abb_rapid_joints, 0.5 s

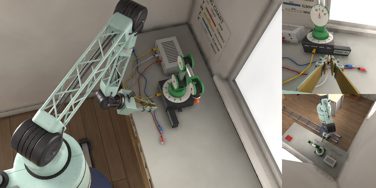R joints 48 78 138 35 -80 24, 291 -571 78, -4 -79 -61, -100 5 1, 13. Torso joints 351. Base. Camera -437 -209 1718, 44 -17 -88, -28 -96 5
MoveAbsJ [47.7,77.6,137.5,35.2,-79.8,24.0], vmax, fine, tool0;
g_MoveTo 12.6;
Set_torso [350.8];
Set_base [0.0,0.0,0.0];

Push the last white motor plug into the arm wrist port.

MoveAbsJ [51.1,79.2,135.7,30.3,-82.1,21.3], vmax, fine, tool0;
g_MoveTo 0.0;
